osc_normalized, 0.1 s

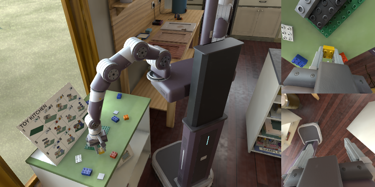R 261 -397 306, 0 0 -100, 0 -100 0, 94. L -16 596 46, -1 0 -100, -5 -100 0, 30. Base. Camera -754 634 945, 74 -30 -60, -41 -91 -5

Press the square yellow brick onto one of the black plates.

[0.000, 0.000, 0.000, 0.000, 0.000, 0.000, -1.00, 0.050, -0.015, 0.045, -0.005, 0.001, 0.110, 1.00, 0.000, 0.000, 0.000]
